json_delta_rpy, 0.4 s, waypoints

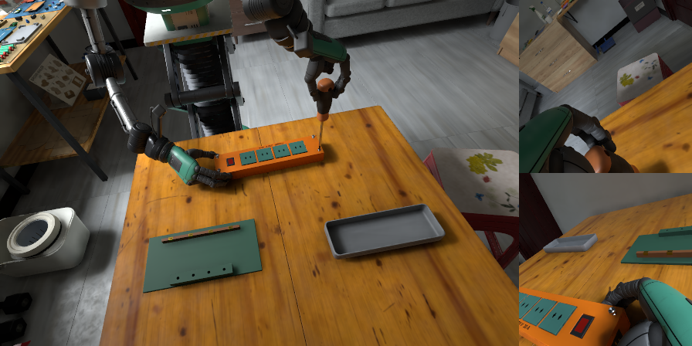R 468 48 704, -20 81 -55, 97 24 0, 68, tips 15 6 124, 23 90 125, 6 88 125, -10 43 56, -22 42 51. L 488 312 898, -5 3 -100, 15 -99 -4, 24, tips 14 -27 124, 23 -65 125, 6 -67 126, -10 -43 56, -21 -38 54. Base. Camera 961 143 1237, -64 0 -77, 13 99 -10

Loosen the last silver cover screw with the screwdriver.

{"right": {"position": {"x": -0.2, "y": -0.2, "z": 0.0}, "rotation": {"roll": 0.0, "pitch": 0.1, "yaw": 0.1}, "grip": 0.55, "thumb": {"thumb_x": 2.6, "thumb_y": 29.8, "thumb_z": -3.9}, "index": {"index_x": -1.1, "index_y": -16.2, "index_z": -0.1}, "middle": {"middle_x": -0.1, "middle_y": -16.6, "middle_z": -2.7}, "ring": {"ring_x": -0.2, "ring_y": -0.6, "ring_z": -0.2}, "little": {"little_x": 0.9, "little_y": -1.3, "little_z": 1.1}}, "left": {"position": {"x": -0.3, "y": -2.0, "z": 4.0}, "rotation": {"roll": -0.3, "pitch": 0.0, "yaw": -22.2}, "grip": 0.11, "thumb": {"thumb_x": 3.0, "thumb_y": -27.2, "thumb_z": -9.2}, "index": {"index_x": -1.7, "index_y": 11.6, "index_z": -4.0}, "middle": {"middle_x": -0.5, "middle_y": 15.2, "middle_z": -6.0}, "ring": {"ring_x": 0.7, "ring_y": 0.7, "ring_z": 0.4}, "little": {"little_x": 0.8, "little_y": -0.1, "little_z": 0.2}}, "base": {"forward": -0.1, "left": -0.4, "turn_left": 0.0}}
